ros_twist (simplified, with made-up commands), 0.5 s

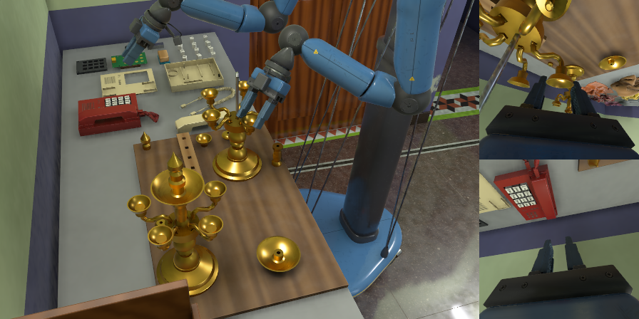R 675 -216 268, 66 0 -75, 0 100 0, 26. L 403 151 249, 58 30 -76, -50 87 -4, 48. Base. Camera 689 1064 955, -20 -72 -66, -96 27 0

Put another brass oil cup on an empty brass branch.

right_twist: {linear: {x: 0.000, y: 0.000, z: 0.000}, angular: {x: 0.00, y: 0.00, z: 0.00}}
right_gripper: {position: 0.026}
left_twist: {linear: {x: 0.001, y: 0.000, z: -0.001}, angular: {x: 0.00, y: 0.00, z: 0.00}}
left_gripper: {position: 0.064}
cmd_vel: {linear: {x: 0.000, y: 0.000}, angular: {z: 0.000}}
